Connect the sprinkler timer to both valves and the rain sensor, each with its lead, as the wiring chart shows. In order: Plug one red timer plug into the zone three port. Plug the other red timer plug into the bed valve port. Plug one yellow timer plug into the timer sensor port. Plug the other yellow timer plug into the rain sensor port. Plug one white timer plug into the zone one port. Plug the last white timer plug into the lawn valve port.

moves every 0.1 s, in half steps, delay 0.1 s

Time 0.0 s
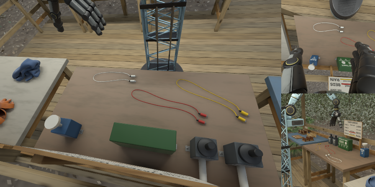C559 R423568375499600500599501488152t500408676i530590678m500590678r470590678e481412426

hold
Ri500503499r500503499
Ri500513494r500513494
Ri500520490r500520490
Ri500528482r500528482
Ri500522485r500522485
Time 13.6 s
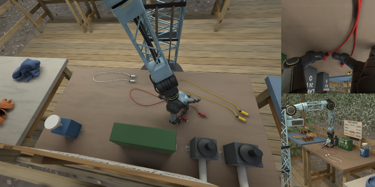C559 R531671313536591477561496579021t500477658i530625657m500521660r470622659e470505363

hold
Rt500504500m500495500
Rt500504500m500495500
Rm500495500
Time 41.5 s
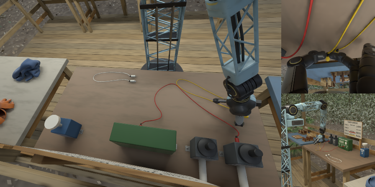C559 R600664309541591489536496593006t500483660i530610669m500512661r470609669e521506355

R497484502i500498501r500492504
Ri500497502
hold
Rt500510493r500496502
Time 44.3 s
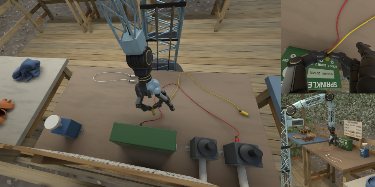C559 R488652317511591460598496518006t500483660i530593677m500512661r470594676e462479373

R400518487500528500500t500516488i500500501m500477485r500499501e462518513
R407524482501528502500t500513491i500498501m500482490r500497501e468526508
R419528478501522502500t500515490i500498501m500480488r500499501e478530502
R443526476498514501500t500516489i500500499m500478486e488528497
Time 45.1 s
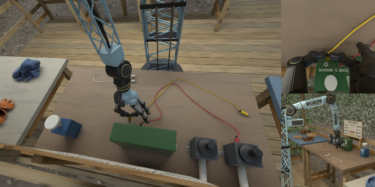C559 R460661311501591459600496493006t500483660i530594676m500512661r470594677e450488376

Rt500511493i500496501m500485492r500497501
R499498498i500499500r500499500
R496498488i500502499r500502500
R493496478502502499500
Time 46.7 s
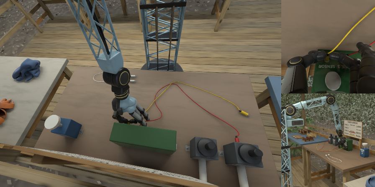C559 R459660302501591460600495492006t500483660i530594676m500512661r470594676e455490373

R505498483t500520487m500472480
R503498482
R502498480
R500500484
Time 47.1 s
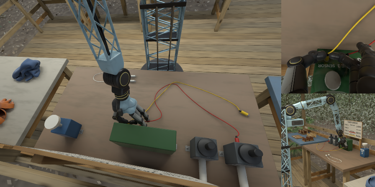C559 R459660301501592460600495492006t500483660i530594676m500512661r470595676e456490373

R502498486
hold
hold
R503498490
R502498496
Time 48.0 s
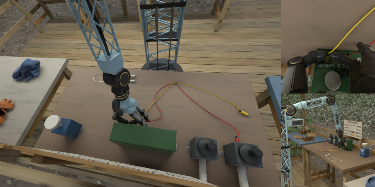C559 R459660301501591459600495492006t500483660i530594676m500512661r470595676e455490373

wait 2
R502500496
R501500492
Rt500514490i500508496m500480486r500506497
Rt500503496i500517491m500495494r500519490
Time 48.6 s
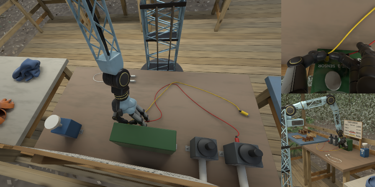C559 R459660301501591460600495492006t500483660i530594676m500512661r470595676e455491373

R500498497t500495499i500525484m500507498r500520488
R502498499t500493499i500520487m500509499r500520487
Rt500493499i500514490m500510500r500514489
Rt500496499i500508494m500505501r500510492
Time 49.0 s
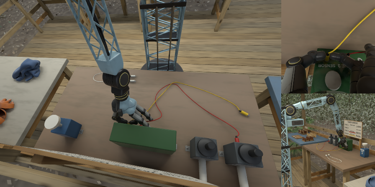C559 R459660301501591459600495492013t500480659i530616664m500516659r470614665e455490373

Rt500499499i500505496
Rm500499500
R501498502m500499500
R511488507500498500500r500501499
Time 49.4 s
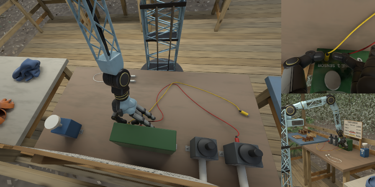C559 R459660301501591459600495493021t500477657i530625657m500521660r470624658e455490373

R523476513500496500500
R546464519500490500500
R569460522500484500500
R584466522500480500500
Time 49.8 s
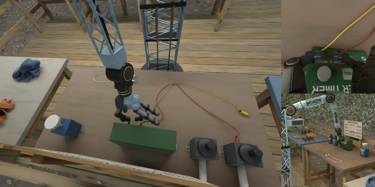C559 R467655304504591459600495498021t500477657i530625657m500521660r470625657e457485373

R593472520500476500500
R597478520500476500500e533476494
R599482518500476500500
R602486516500476500500
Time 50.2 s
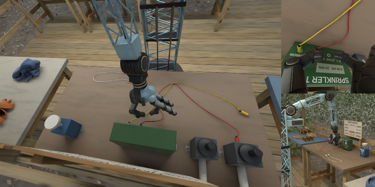C559 R487649308510591460599496515021t500477657i530625657m500521660r470625657e464478372

R601490514500476500500
R600494513502476499500
R601496514500476497500
R601498514499476498500
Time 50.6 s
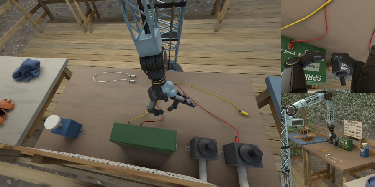C559 R510647310517591463594496533021t500477657i530625657m500521660r470625657e475475369

R602498513500476500500e550502486
R601500511500476500500
R600502510500478500500
R600504510499478498500
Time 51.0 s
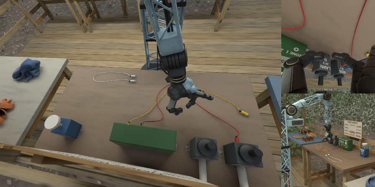C559 R532647313524591466587496549021t500477657i530625657m500521660r470625657e487475366

R601506511499476498500
R601506511500476500500
R600506510502476499500
R603510510502476499500
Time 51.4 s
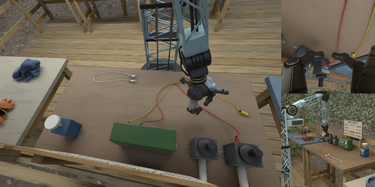C559 R555648314529591471577496564021t500477657i530625657m500521660r470625657e501477362

R600512510499476498500
R600514510499476498500
R599514508499476498500
R597518510500476500500
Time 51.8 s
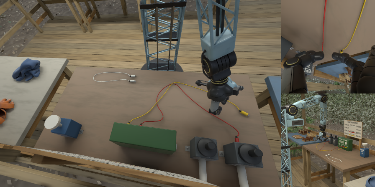C559 R577651316535591476564496577021t500477657i530625657m500521660r470625657e513482360

R597520510500476500500
R591524509499476498500
R579528509499480498500
R556524506500488500500
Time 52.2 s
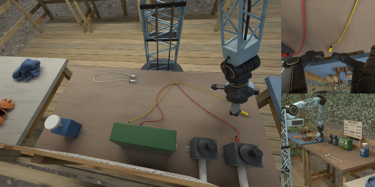C559 R597656317539591483549496587021t500477657i530625657m500521660r470625657e525490358

R537518504500494500500
R517510502
hold
hold
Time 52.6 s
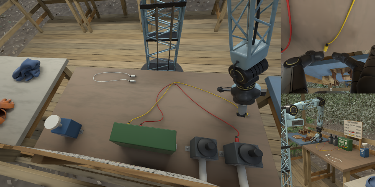C559 R604660318539591485545496589021t500477657i530625657m500521660r470625657e531495358

hold
R508514497
R513532494500498500500
R513540494
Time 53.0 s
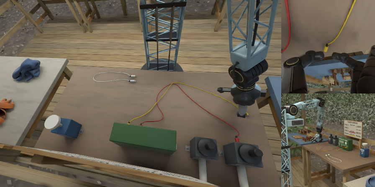C559 R605662318539591485545496589021t500477657i530625657m500521660r470625657e531496358

R509540495
R503534498
R501528502
R500516500
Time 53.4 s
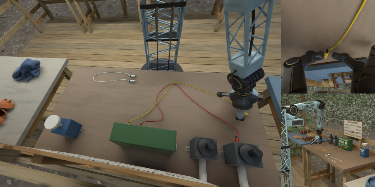C559 R607670316539591485544496590021t500477657i530625657m500521660r470625657e533505356

hold
R500500500
Rt500501500m500499500
Rt500505500m500495500
hold
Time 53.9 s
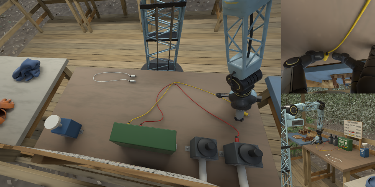C559 R607671317539591485544496590020t500477657i530625657m500521660r470625657e533507356

Rm500495500
Rt500503500m500495500
Rt500503500m500495500
Rt500503500m500495500
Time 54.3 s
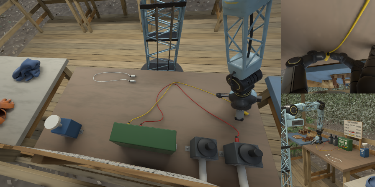C559 R607671317539591485544496590010t500481658i530625657m500515660r470625657e533507356

Rt500499500m500499500
Rt500505496i500497502m500490494r500496503
Rt500511492i500494505m500481487r500493506
R498498501t500516490i500493506m500475483r500493506
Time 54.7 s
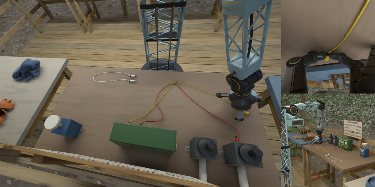C559 R607671317539591485544496590008t500482658i530624657m500513660r470624657e533507356

R496488501i500492506r500492506
R496476501t500517489i500492506m500474482r500492506
R494466502t500518489i500492506r500492506
R492464503i500492505m500474483r500492505
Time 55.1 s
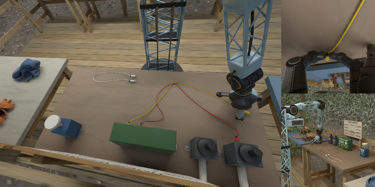C559 R606668317539591485544496589007t500482658i530615664m500512660r470614666e533503357

R494468502i500492505r500492505
R495474504i500492505r500492505
Ri500492505m500474482r500492505
R498494501t500518488i500492505r500492504
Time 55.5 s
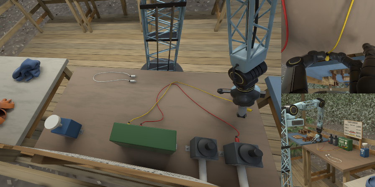C559 R605662318539591485544496589007t500482659i530607670m500512660r470605671e532498357

R500500500502500499500i500491504r500494503
hold
Ri500495502r500496502
hold
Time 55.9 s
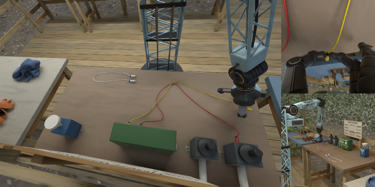C559 R605661318540591485545495589007t500482659i530597675m500512660r470598675e530498357

R496498501
R480490501
R462482500500504500500
R436476503500510500500
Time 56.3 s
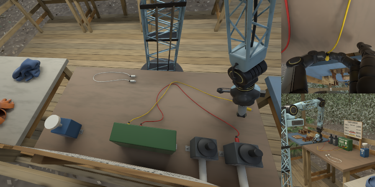C559 R604660318540591485544495589007t500482659i530595676m500512660r470595676e529497357

R414474505500514500500
R401476507500518500500
R395480507500518500500e427468505
R394486508500518500500
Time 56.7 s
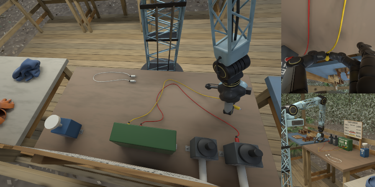C559 R587655319538590481553496584007t500482659i530595676m500512660r470595677e519488358

R393488506500518500500
R393490506500518500500
R394490505500518500500
R393492506500516500500
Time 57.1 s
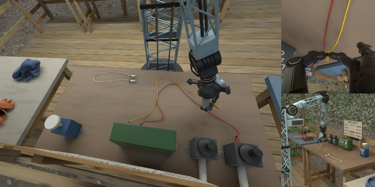C559 R563652321535590475565496576007t500482659i530595676m500512660r470595677e502483360

R393494506500516500500
R393494506500518500500e417490520
R394494505500518500500e416490523
R394494508501518502500e416494526
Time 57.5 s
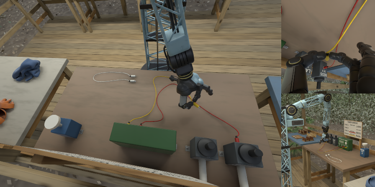C559 R537651323531590470575496566007t500482659i530595676m500512660r470595677e480480366

R393496506500516500500e418494529
R393498506500516500500e422496531
R394498505500518500500
R393498504500518500500
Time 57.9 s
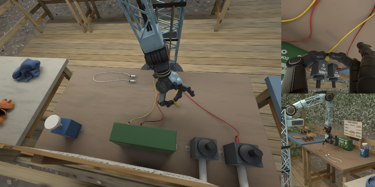C559 R513650325527590467583496556007t500482659i530595676m500512660r470595677e462479373

R393498504500516500500
R393500504500516500500
R393500504500518500500
R391500505500518500500
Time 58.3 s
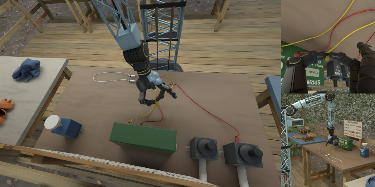C559 R490650326522590464589496545007t500482659i530595676m500512660r470595677e446479382

R393502506500518500500
R393502504500518500500t500518487m500475483e435508547
R393502501500518500500e438510547
R392504502501516502500e442512546
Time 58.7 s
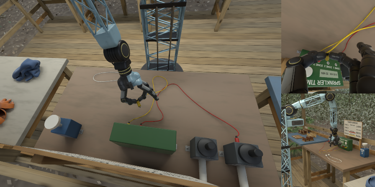C559 R469650328518590461594495534007t500482659i530595676m500512660r470595677e436480390

R392504502500516503500e446510548
R394504502498518501500e452514543
R393504501500518500500
R393506501500518500500
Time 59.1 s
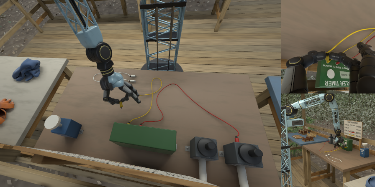C559 R445651329512590459598496521007t500482659i530595676m500512660r470595677e424482401

R393508498498518501500
R393508498498518501500
R393508498500518500500
R392512496500518500500
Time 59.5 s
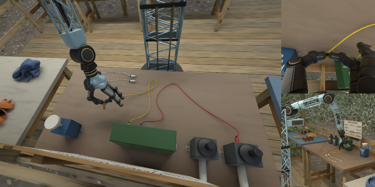C559 R422652329507590458600496508007t500482659i530595676m500512660r470595677e415487410

R393512494498518501500
R396516491498518501500
R396516488501518502500
R405520484501518502500
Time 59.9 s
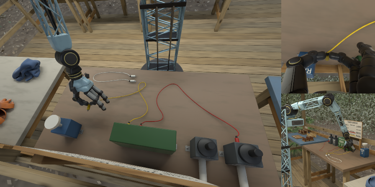C559 R398655328502590457600496495007t500482659i530595676m500512660r470595677e408494417

R415522480498516501500
R441520483
R462514487
R485506491
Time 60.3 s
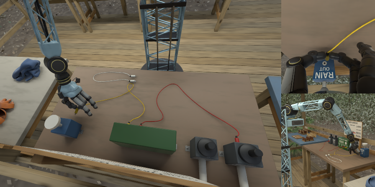C559 R380660325497590457599495485007t500482659i530595676m500512660r470595677e406504418

R498502497
hold
hold
R500500500500502500500
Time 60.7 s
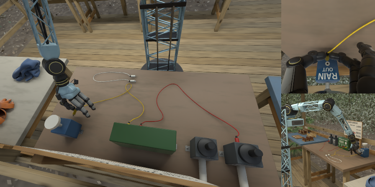C559 R378661324497590457599496485007t500482659i530595676m500512660r470595677e405506418

R501500494
R503496485
R503496478
R500496474
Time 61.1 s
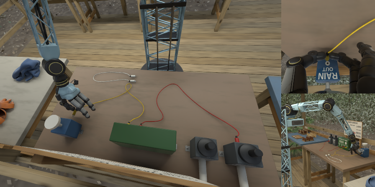C559 R378661323497590457599496484007t500482659i530595676m500512660r470595677e406506417

R500498477
R499498483
R499500486e507506487
R500502490e507504489
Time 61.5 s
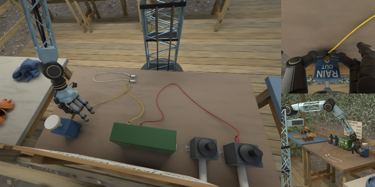C559 R377660318497590457599496484007t500482659i530595676m500512660r470595677e408508413

R498502491e504506492
R498502491
R498500491
R501500492
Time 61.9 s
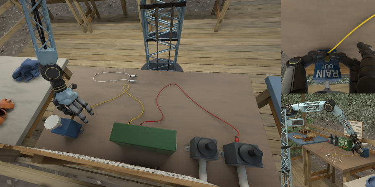C559 R377660316497590457599496484007t500482659i530595676m500512660r470595677e409509412

R500498490
R498498488
R499498486
R499498486500500500500
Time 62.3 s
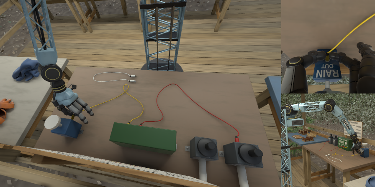C559 R377660315497590457599496484007t500482659i530595676m500512660r470595677e409509411

R500498484
R499498483
R499500483
R500500487
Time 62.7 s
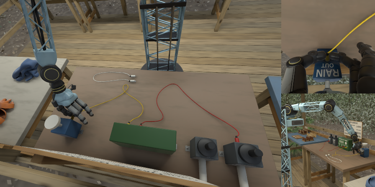C559 R377660314497590458599496484007t500482659i530595676m500512660r470595677e409509411

hold
hold
R501498494
R500498500
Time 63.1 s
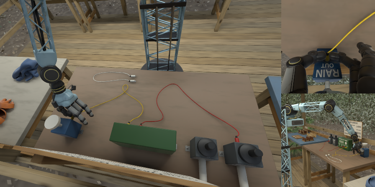C559 R377660314497591458599496484007t500482658i530595676m500512660r470595677e409510411

R500500503
R501500504
hold
hold
